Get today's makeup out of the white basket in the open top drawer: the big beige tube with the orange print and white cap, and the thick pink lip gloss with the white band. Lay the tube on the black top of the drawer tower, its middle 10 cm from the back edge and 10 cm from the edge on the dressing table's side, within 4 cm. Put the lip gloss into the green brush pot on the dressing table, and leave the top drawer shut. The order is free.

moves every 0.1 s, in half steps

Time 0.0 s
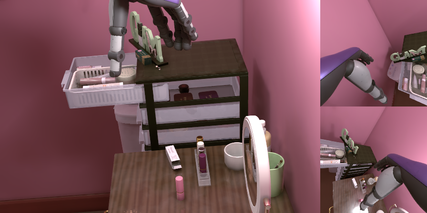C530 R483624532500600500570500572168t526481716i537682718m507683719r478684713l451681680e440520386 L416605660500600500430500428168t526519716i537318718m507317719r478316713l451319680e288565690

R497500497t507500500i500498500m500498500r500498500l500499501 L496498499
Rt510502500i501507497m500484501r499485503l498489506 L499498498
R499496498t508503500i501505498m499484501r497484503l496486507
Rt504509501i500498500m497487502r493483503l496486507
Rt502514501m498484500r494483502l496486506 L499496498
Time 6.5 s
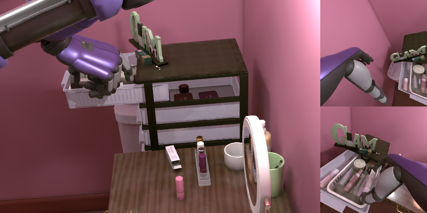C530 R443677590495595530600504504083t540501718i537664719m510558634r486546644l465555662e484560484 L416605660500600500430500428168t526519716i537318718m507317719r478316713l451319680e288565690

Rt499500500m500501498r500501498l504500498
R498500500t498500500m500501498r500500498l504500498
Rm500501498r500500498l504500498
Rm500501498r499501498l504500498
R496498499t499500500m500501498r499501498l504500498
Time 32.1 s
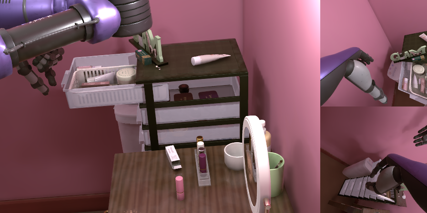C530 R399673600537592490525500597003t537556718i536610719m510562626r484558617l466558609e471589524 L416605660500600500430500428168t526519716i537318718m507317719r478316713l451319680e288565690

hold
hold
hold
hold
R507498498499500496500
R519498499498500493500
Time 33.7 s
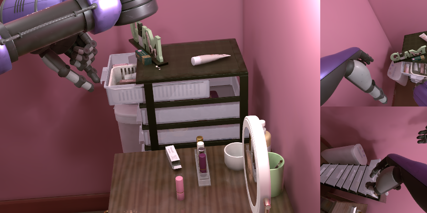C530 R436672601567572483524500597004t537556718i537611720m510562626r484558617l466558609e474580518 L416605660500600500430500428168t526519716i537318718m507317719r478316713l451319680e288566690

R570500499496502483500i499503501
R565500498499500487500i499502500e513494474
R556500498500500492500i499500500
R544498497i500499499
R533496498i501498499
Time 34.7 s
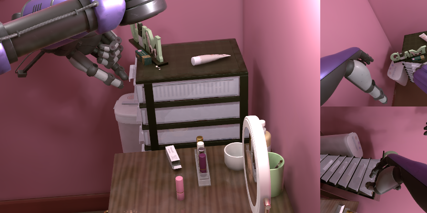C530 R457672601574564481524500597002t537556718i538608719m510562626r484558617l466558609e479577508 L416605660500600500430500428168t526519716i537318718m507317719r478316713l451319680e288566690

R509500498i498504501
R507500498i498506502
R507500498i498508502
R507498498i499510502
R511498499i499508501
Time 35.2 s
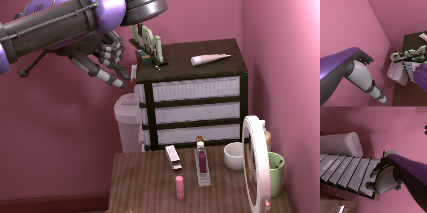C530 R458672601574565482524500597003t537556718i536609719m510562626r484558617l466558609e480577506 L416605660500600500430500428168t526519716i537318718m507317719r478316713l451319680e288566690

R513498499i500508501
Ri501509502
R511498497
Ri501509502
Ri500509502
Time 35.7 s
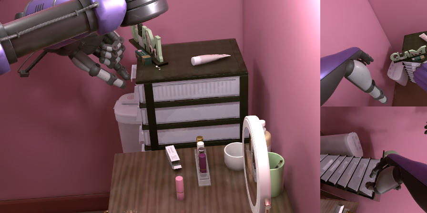C530 R458672601574565482523500597002t537556718i538608718m510562626r484558617l466558609e480577506 L416605660500600500430500428168t526519716i537318718m507317719r478316713l451319680e288566690

R511500499i499509502
R513500499i498508502
R515500498i498507502
R519500497501506496500i498507502
R523500498i498507502
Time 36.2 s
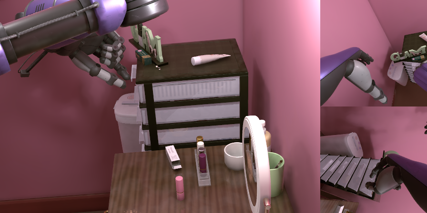C530 R458672602574565482523500597002t537556718i537607718m510562626r484558617l466558609e480577505 L416605660500600500430500428168t526519716i537318718m507317719r478316713l451319680e288566690

R526500496501508496500
R528498495
hold
Ri498510502
hold
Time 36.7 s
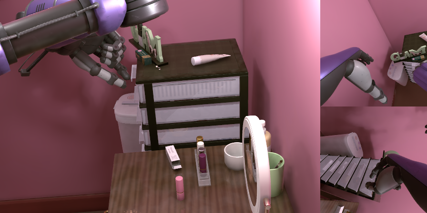C530 R459672602574565482523500597001t537556718i537606717m510562626r484558617l466558609e480577505 L416605660500600500430500428168t526519716i537318718m507317719r478316713l451319680e288566690

Ri498509502
R527498492i498507502
R529498493i498505502
R531498491i498504502e497504505
R535496490i498503501
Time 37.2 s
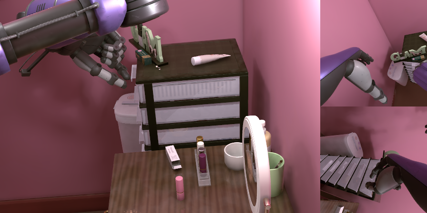C530 R459672602574565482523500597001t537556718i537605716m510562626r484558617l466558609e480577505 L416605660500600500430500428168t526519716i537318718m507317719r478316713l451319680e288566690

R540496488500510492500i498502501
R543496486
R545496487502512492500i498501501
R547496485i498500501
R548496483500512492500i498499501
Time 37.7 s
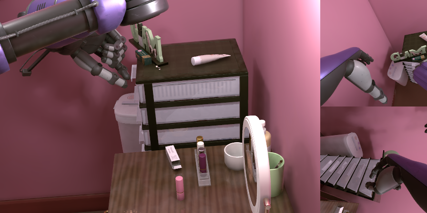C530 R460672603573566483523500597000t537556718i538603715m510562626r484558617l466558609e481576504 L416605660500600500430500428168t526519716i537318718m507317719r478316713l451319680e288566690

Ri498498501
hold
Ri498498500
Ri498498501
R543498484i498499501
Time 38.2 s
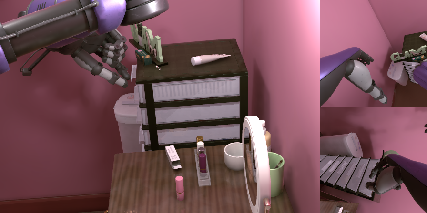C530 R460672603573566483523500597000t537556718i540602715m510562626r484558617l466558609e481576504 L416605660500600500430500428168t526519716i537318718m507317719r478316713l451319680e288566690

R531494483i498499501
R517490484i498500501
R495482488i498501501
R471474493i498501501e478502546
R444474500i498505502e472500555
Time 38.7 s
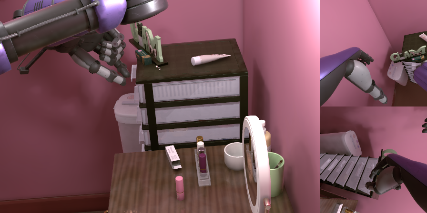C530 R458669601574564480527499596000t537556718i538604717m510562626r484558617l466558609e479575507 L416605660500600500430500428168t526519716i537318718m507317719r478316713l451319680e288566690

R435476504i498505502e469498558
R441478504i499505502e473496549
R451482500i500503501e470482544
R463484501e473472534
R471488501e480476524
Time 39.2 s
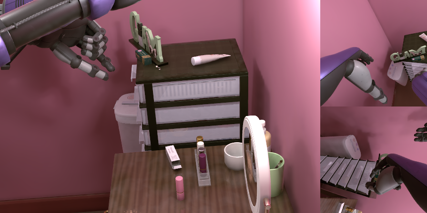C530 R445663601575563480528498596003t537556718i537610719m510562626r484558617l466558609e471570519 L416605660500600500430500428168t526519716i537318718m507317719r478316713l451319680e288566690

R482494498e491490510
hold
R497500497
hold
hold
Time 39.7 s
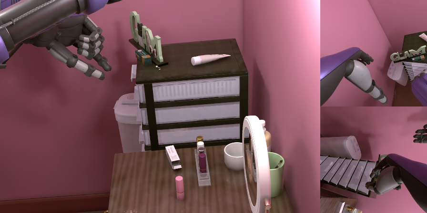C530 R443663601575563479528499596003t537556718i537610719m510562626r484558617l466558609e469567521 L416605660500600500430500428168t526519716i537318718m507317719r478316713l451319680e288566690

hold
hold
hold
hold
hold
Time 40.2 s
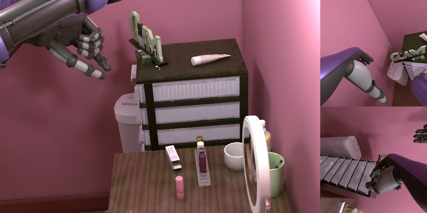C530 R443663601575563479528499596003t537556718i537610719m510562626r484558617l466558609e470567521 L416605660500600500430500428168t526519716i537318718m507317719r478316713l451319680e288566690

hold
hold
hold
hold
hold
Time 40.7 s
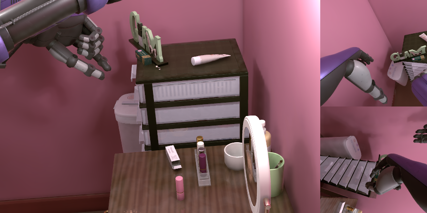C530 R443663601575563479528499596003t537556718i537610719m510562626r484558617l466558609e470567521 L416605660500600500430500428168t526519716i537318718m507317719r478316713l451319680e288566690

done
